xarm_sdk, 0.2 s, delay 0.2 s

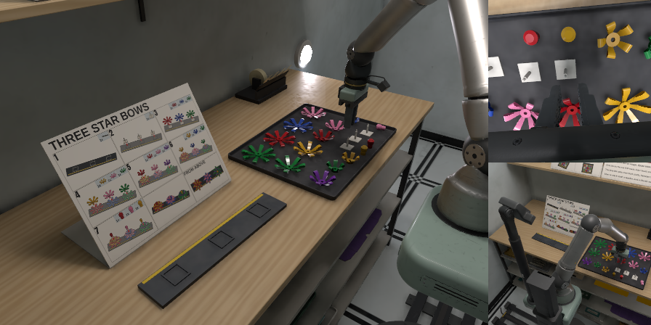R 436 -239 898, 0 0 -100, 1 100 0, 20. Camera 50 863 1455, 49 -68 -53, -81 -59 0
arm.set_servo_cartesian([435.8, -239.2, 897.5, 179.9, -0.2, 179.5])
arm.set_gripper_position(157)

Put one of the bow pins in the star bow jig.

arm.set_servo_cartesian([432.6, -245.3, 866.9, 179.9, -0.1, 179.1])
